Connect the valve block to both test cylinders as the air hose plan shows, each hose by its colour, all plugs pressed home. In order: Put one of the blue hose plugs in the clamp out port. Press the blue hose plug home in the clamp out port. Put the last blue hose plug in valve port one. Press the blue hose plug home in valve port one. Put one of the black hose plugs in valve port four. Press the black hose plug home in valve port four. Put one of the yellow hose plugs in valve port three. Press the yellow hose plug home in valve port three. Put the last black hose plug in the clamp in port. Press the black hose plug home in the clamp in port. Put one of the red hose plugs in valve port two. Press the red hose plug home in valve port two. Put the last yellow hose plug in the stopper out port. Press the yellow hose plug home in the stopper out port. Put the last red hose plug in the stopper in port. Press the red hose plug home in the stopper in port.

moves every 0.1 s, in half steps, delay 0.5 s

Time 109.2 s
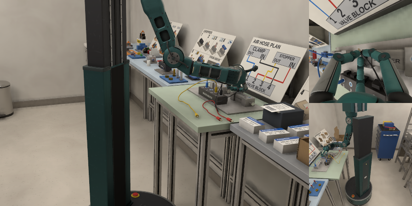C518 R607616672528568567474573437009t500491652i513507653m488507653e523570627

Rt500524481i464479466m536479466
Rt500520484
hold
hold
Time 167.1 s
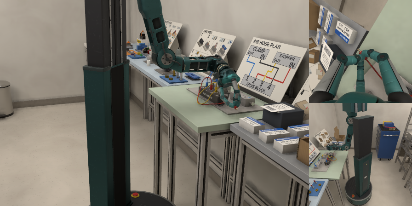C518 R590616612519580443475560576002t500504645i510506652m489506651e513573637

R543484540554514512500
R539492536555512510500
R533500530556510508500
R528508524554510507500
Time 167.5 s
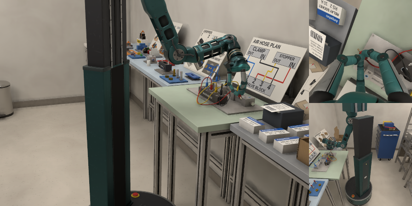C518 R599608626507597475475526593002t500504645i510506652m489506651e527567640

R525514520555508505500
R521518515555508505500
R519522511556506504500
R514524508547504503500
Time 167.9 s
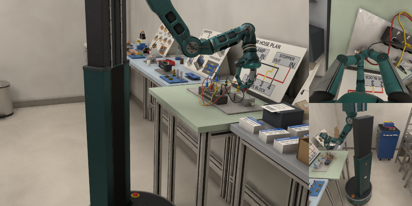C518 R608604636498599513484486598002t500504645i510506652m489506651e542559637

R509524505537504501500
R503518502525504501500
R500514500516502500500
hold
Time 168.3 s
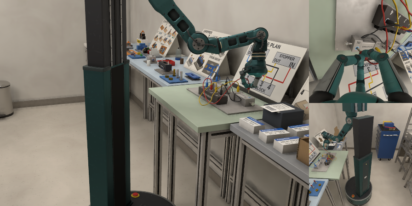C518 R613607642495586551491449585002t500504645i510506652m489506651e549555629

hold
hold
hold
R501510498503500495500
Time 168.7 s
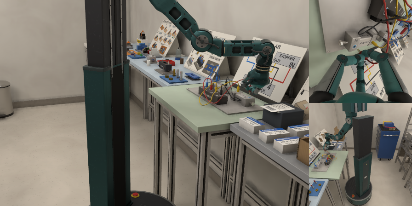C518 R615611644494568573495426568002t500504645i510506652m489506651e552551622

R504518498508500491500
R501518498
R500514500
R500510500
